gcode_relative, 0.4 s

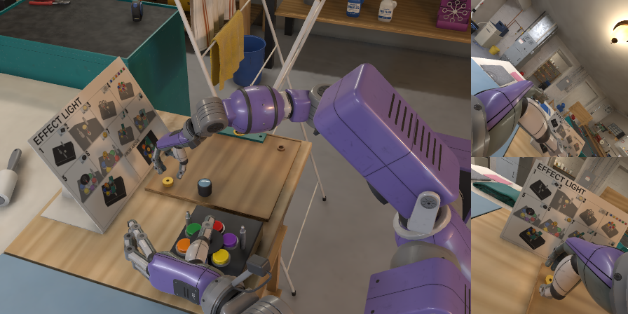R 710 -172 94, 4 11 -99, 99 -10 3, 37, tips 15 21 124, 23 73 125, 6 73 125, -10 40 66. L 482 253 404, 47 -88 -8, -88 -47 -4, 96, tips 15 12 123, 21 -106 124, 4 -106 125, -13 -107 122. Base. Camera 210 722 986, 26 -72 -64, -94 -33 -1

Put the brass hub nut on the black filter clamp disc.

T1 G91 G1 X24.9 Y-27.0 Z-20.3 A-5.1 B2.2 C4.1 S39.6
T1 M100 (thumb) 0.4 -5.5 0.7
T1 M100 (index) 0.0 2.4 0.6
T1 M100 (middle) 0.0 3.0 0.7
T1 M100 (ring) 0.2 0.0 1.6
